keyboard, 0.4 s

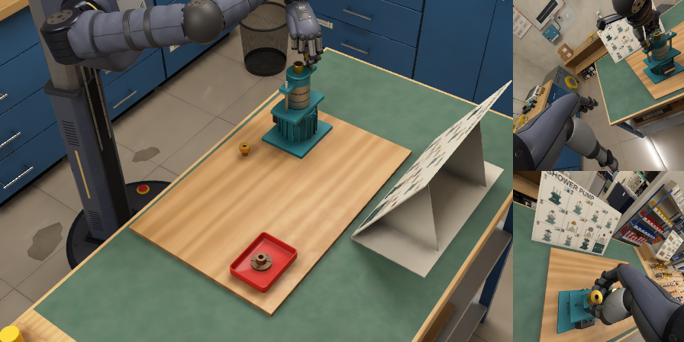R 100 1022 1451, 0 100 1, 32 1 -95, 19, tips 13 30 124, 24 64 125, 6 63 125, -10 41 57, -22 41 51. L 12 929 1802, 0 100 0, -89 0 45, 96, tips 15 12 123, 21 -106 124, 4 -106 125, -13 -107 122, -28 -104 102. Base. Camera 1261, -2 70 71, 100 3 0

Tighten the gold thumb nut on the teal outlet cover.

R> q5 z6 thumb -4 -18 4 index 2 12 2 middle 0 9 2
